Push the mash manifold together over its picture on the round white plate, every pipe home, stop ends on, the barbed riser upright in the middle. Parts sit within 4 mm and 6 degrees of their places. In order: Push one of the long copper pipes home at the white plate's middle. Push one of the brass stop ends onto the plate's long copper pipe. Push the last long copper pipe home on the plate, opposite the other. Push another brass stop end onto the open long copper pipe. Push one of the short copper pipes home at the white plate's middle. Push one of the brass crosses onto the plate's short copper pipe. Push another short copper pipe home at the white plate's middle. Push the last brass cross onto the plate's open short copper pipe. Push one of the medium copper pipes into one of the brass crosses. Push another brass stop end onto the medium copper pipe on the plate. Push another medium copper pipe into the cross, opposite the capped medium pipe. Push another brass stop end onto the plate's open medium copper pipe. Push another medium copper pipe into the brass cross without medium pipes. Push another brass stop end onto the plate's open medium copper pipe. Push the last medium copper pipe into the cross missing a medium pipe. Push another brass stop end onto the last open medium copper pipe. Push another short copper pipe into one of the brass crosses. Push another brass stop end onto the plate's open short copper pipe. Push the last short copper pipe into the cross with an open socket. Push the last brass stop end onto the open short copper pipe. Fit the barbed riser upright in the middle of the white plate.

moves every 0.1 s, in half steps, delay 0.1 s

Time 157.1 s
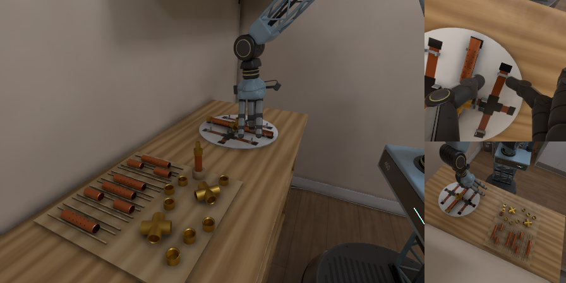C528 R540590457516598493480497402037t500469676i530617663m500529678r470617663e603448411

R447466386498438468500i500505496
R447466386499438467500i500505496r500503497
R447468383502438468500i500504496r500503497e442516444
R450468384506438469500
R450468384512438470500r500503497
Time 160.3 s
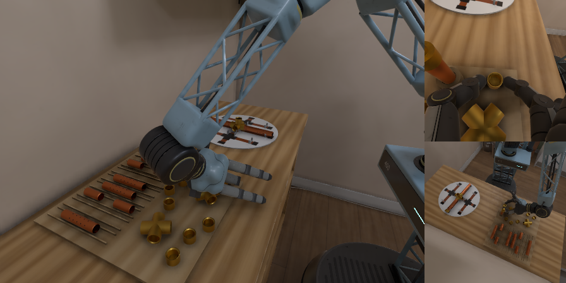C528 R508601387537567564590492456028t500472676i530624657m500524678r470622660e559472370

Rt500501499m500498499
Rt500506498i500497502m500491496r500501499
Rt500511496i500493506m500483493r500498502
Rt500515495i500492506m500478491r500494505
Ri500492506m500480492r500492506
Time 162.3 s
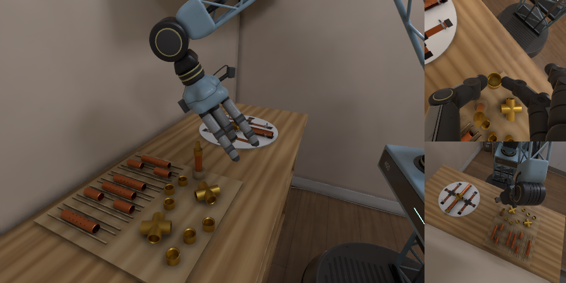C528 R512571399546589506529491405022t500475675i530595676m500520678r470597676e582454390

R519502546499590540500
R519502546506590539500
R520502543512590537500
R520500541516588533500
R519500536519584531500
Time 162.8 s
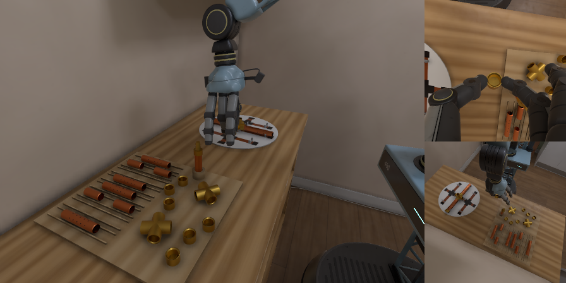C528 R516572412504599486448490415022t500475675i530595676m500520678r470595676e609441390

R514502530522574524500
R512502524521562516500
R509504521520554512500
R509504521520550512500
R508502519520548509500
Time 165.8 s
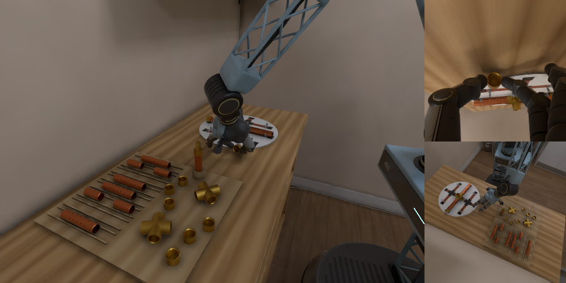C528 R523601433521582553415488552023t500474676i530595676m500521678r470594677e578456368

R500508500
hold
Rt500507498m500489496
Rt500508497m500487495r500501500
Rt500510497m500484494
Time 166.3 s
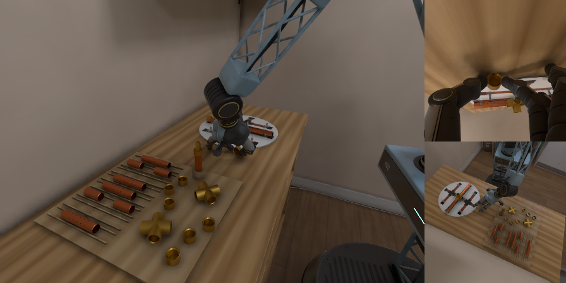C528 R523602433521582553415488552023t500475675i530595676m500521678r470594677e577457368

R500502500t500512496m500481493
R500504500t500513496m500479492
R500506500t500514495
hold
Rm500479491
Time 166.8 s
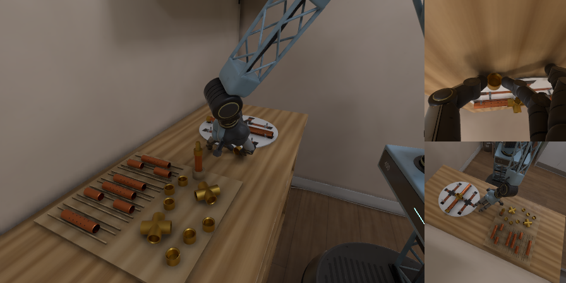C528 R523603433521582553415489552022t500475675i530595676m500520678r470595677e577457368

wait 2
Rt500507498m500489496
R500504500500498503500t500501500m500500501
Rt500499500m500501500
R500504500501500502500
Rt500498500m500499499
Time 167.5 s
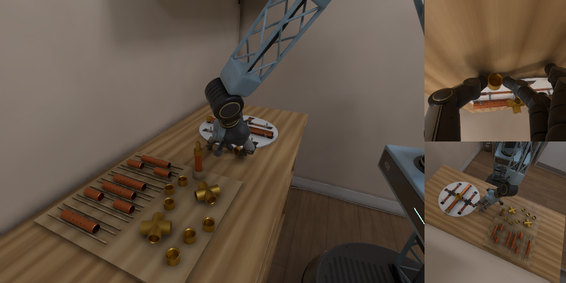C528 R523603433520582553415488551025t500475675i530595676m500523679r470595677e577456368

Rt500497500m500499499
R500502500t500493500i500502499m500504499r500502499
R500502500498500501500t500490501i500515492m500507499r500515491
R500498500497500503500t500488502i500517491m500508500r500521488
R501496502491500505500t500488502i500519488m500504500r500520487
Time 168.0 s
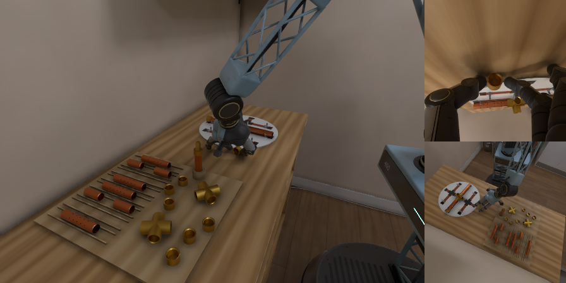C528 R523602433520583553415488551036t500469675i530606671m500529678r470607670e577456369

R505498506478502510500t500490502i500516489r500516489e528478531
R507498512464502516500i500513490r500506495e539472545
R508498514455504521500r500504496e546470553
R507500512454504522500i500503497r500505496e545476562
R506498511459502520500t500498501i500504496e539482561
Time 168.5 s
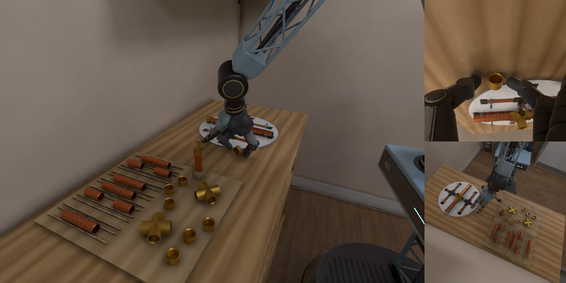C528 R524602434511595529417493555045t500462676i530621660m500531678r470617663e584451376

R505498509471502515500t500499501r500507493
R502498506482502509500t500504500r500505496
Rt500506499i500503497r500505496
Rt500507499i500503497
Rr500502498
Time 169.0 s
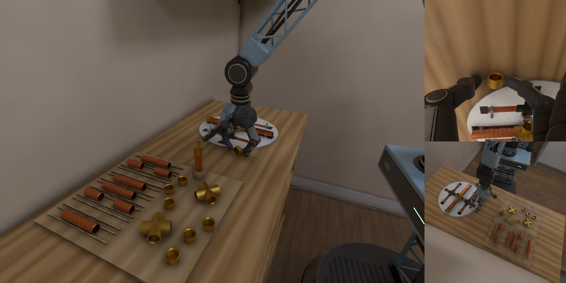C528 R524602435503599511418496557043t500464676i530621661m500531678r470623658e591449387

R500500500i500503497
R500502500r500502498
R500504500i500505496r500502498
R500504500t500504500m500497501
Rt500505500m500496500
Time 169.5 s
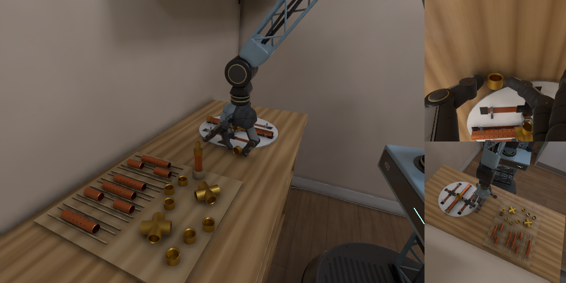C528 R524603435502599511418496557039t500468676i530621660m500530678r470622659e590449387

Rt500505500m500496500
Rt500505500m500495500
Rt500505500m500495500
Rt500505500m500495500
Rt500505500m500495500
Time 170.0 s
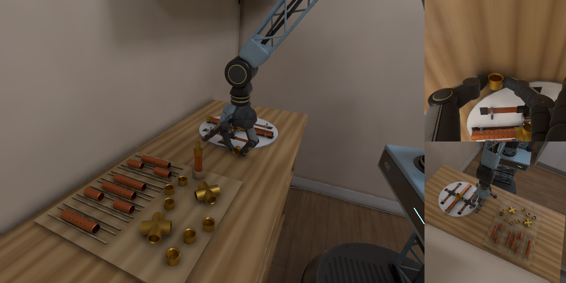C528 R524603435502599511418496557026t500474676i530623659m500524678r470622659e590449387

Rt500502499m500497499
Rt500505498i500499501m500491497r500499500
Rt500508497i500495504m500486495r500496504
R501498502500502500500t500509497i500491507m500485495r500492506
R505494503500506500500t500510497i500491507m500485495r500493505
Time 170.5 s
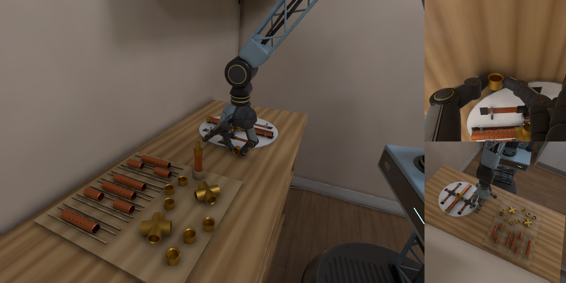C528 R524603435503599511419496558023t500476676i530618663m500522678r470617664e590449387

R521484514500522500500i500492506r500492506
R540472527500542500500i500492505r500492505
R564466544500566500500i500492505r500492505
R582468557500584500500i500493504r500496503
R591468562500594500500i500492504r500495503
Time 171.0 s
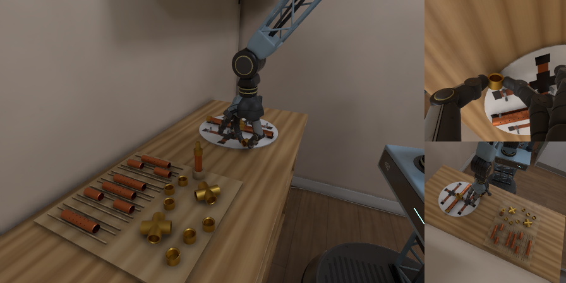C528 R537596443507599509452495587023t500476676i530606671m500522678r470606671e596446386

R596468564499596498500
R594476563499598498500i500494503r500501499
R593486564499596498500i500493503
R582506557499584498500
R566526547502568499500
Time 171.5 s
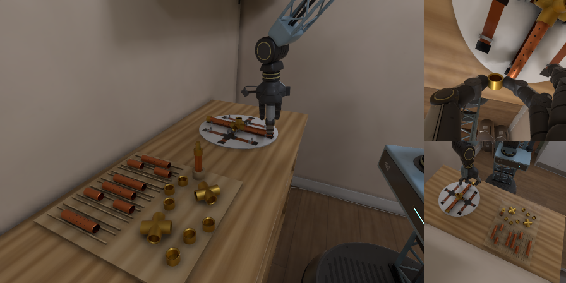C528 R558591458511599501527496596022t500476676i530597675m500522678r470602674e601443388

R542536530502544499500
R521530514502520499500
R508518504
hold
R500500500500500500500
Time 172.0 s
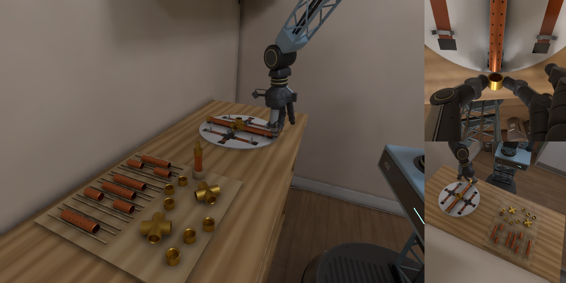C528 R566598463511599498552496585022t500476676i530595676m500522678r470603674e597446393

hold
hold
R497504500
R493508501
R493514501
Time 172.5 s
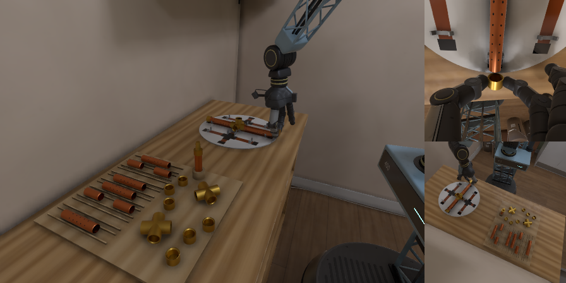C528 R566599463511599498552496585022t500476676i530595676m500522678r470603674e596447393

R497516500
R500514500
R497508503
R491502505
R486500508
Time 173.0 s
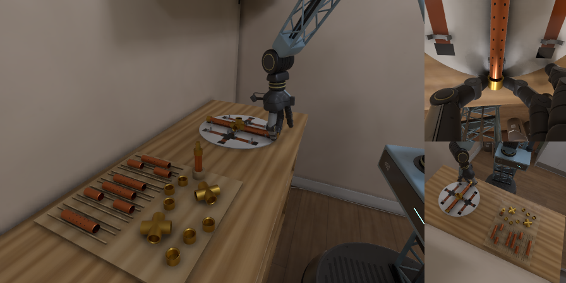C528 R565601464511599498552496585022t500476676i530595676m500522678r470603674e594448394

R482500509
R482500509
R486500508
R492500506
R495500504
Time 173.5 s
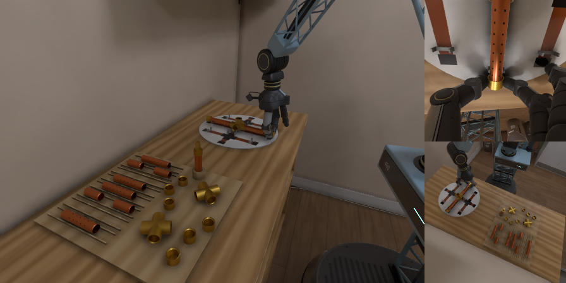C528 R561601466511599498552496585022t500476676i530595676m500522678r470603674e591450395

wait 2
Rt500506498m500490497r500503498
Rt500501500m500498500r500501499
Rt500499500m500501500r500501500
hold
Rt500499500
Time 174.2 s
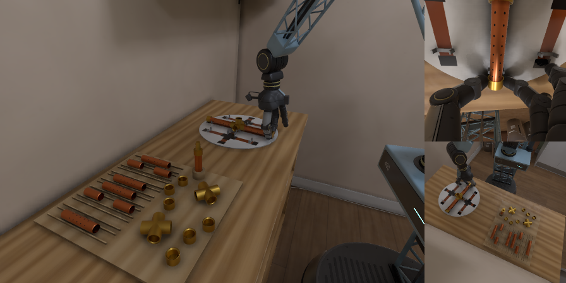C528 R561601466511599498552496585026t500475676i530595676m500524678r470602674e591450395

Rt500499500m500501500
Rt500495500i500504498m500503500r500502499
R500498500t500497500i500509496m500501500r500506496
R499488498500498500500t500494500i500511495m500504500r500508495
R493476495500496500500t500492500i500515491m500506500r500512491
R476464483500488500500t500490500i500516489m500510500r500510493
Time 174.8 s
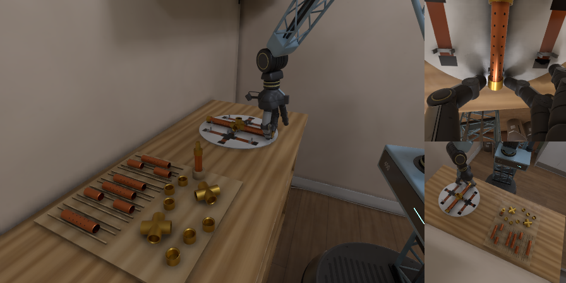C528 R560600466511599498551496586033t500470676i530604672m500527678r470607671e592449394

R454458468499478498500t500489500i500516489m500511500r500513490
R429458450499466498500t500490500i500511492m500510500
R411460438497456497500i500507494r500509492
R402462430497452497500i500504497
R401462431499452496500
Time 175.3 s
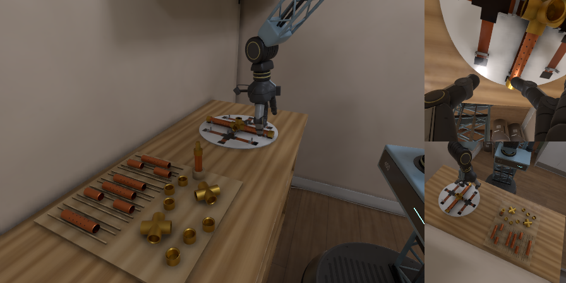C528 R547590457512599500530496595058t500458676i530621660m500540678r470621660e594447388

R402462430497452497500r500505496
R401462431497450497500
R401462431499450498500r500504496
R401462431500452497500r500501499
R402462430500452497500
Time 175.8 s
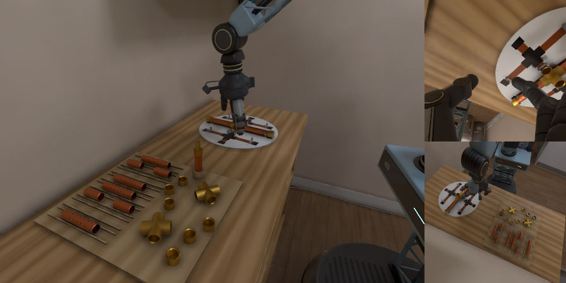C528 R521580439514599505486497599061t500457676i530625657m500541678r470625657e591448381

R402462430499452498500
R402462430499452498500
R402462433500452497500
R401462431500452497500
R403462431500452497500
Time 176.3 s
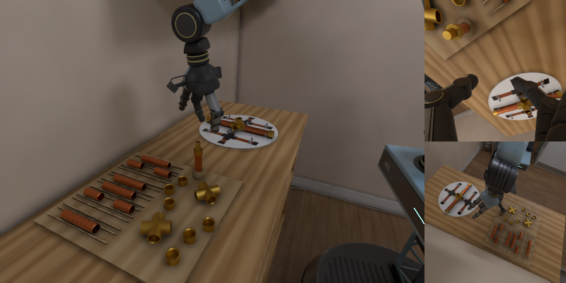C528 R495570421513598512445498584061t500457676i530624657m500541678r470625657e584452376

R404466431502452499500
R404474431502452499500
R410494436502456499500
R424520448502462499500
R451550465502476499500
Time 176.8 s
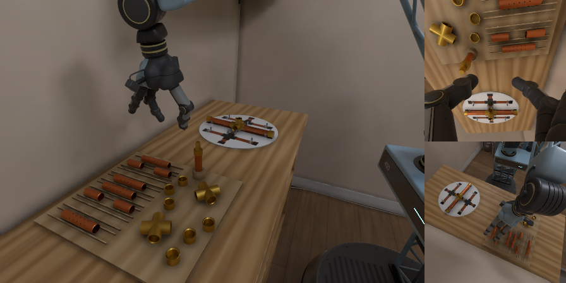C528 R468564402510598518414499550061t500457676i530624657m500541678r470625657e570462371

R475568482500488500500
R491580495
R497580500500498503500
R500580500
R501574502
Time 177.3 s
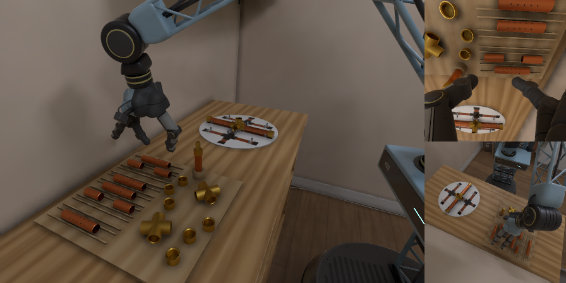C528 R463582398508598519409499542061t500457676i530624657m500541678r470625657e562469370

R501556502
R503536500
R502514499
R500506500
hold
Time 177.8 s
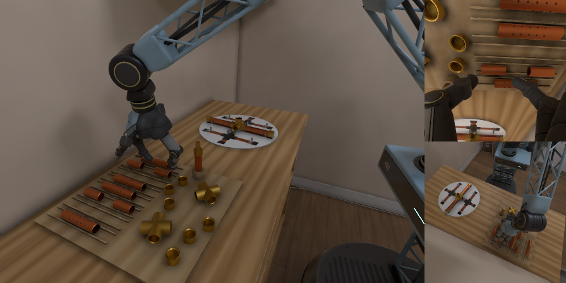C528 R463593398508598519409499542061t500457676i530624657m500541678r470625657e560472370

hold
R504508499
R507518497500502500500
R506528498
R502532499
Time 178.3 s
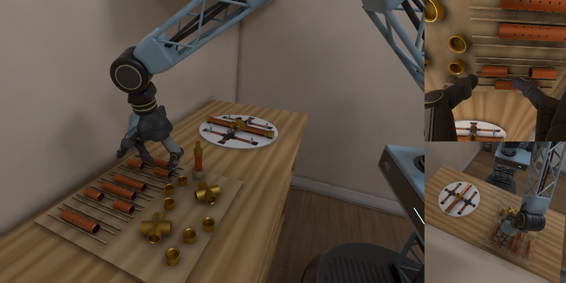C528 R464594398508598519410499543061t500457676i530624657m500541678r470625657e560472370

R500530500
R500524500t500502500m500498500
R500514500t500505500m500494500
hold
Rt500505500m500494500
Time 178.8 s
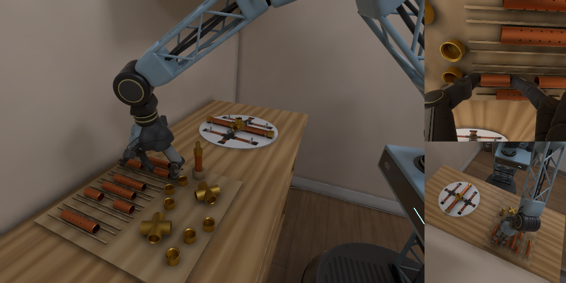C528 R464601398508598519410499543058t500458676i530624657m500539678r470625657e557475369

Rt500505500m500494500
Rt500505500m500494500
Rt500501500m500499500
Rt500506499i500498502m500492498r500498502
Rt500511498i500494505m500483495r500494505
Rt500516496i500493506m500477492r500493506
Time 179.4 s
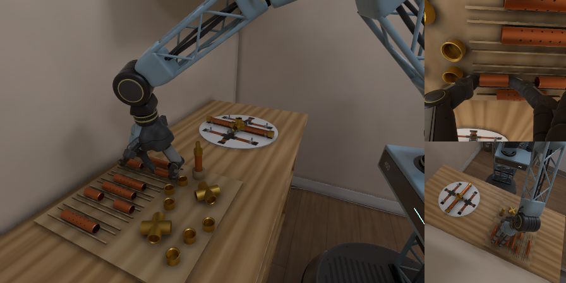C528 R464601398508598519410499543050t500460676i530624657m500533679r470625657e557475370

Rt500516496i500492506m500479493r500493506
R498500501t500517496i500492506m500479494r500492506
R501492504500502500500i500492506r500492506
R505472519498514501500i500492505r500492506
R511456540495530504500i500492505m500478493r500492505
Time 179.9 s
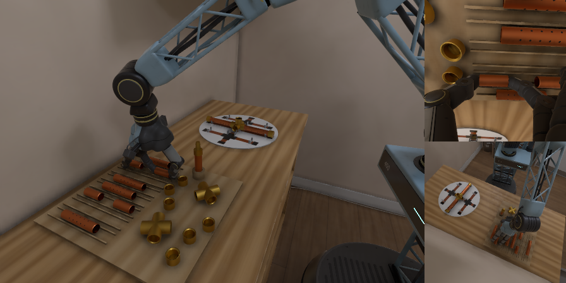C528 R464601398509598519410499543046t500461676i530613666m500531678r470613666e557475370

R523458574492554506500i500492505
R531474599489574509500i500492505r500497502
R536490612489584512500i500492504r500495502
R539498615490588513500
R539514612493586513500
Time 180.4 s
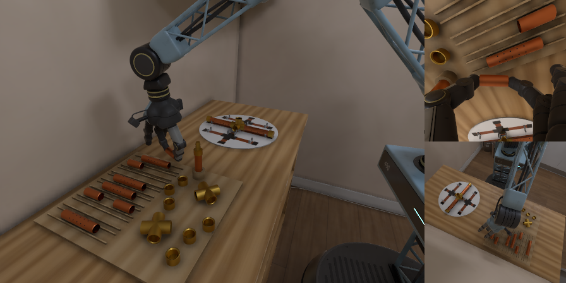C528 R470593417509599508443499582046t500462676i530601674m500532678r470606672e561470379

R535528603496578514500i500496501r500495503
R527530578499560511500r500493503
R519520549501538507500e498502507
R509510521501518504500
R502502506
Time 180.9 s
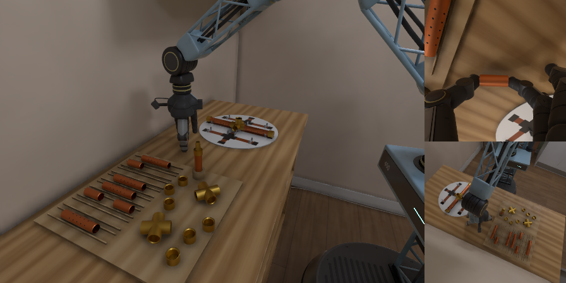C528 R478598439501600501500499600046t500462676i530595676m500532678r470595676e563470387

hold
R500498500
hold
R500504500
R500508500502500499500
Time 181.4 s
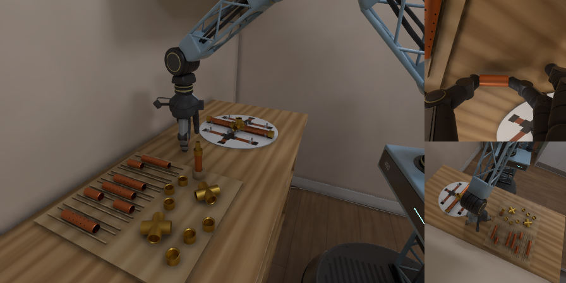C528 R478599440500600501502499600046t500462676i530594676m500532678r470594676e563470387

R500516500
R499518498
R500518500
R500512500t500512497m500483495
R500508500t500504499m500494499
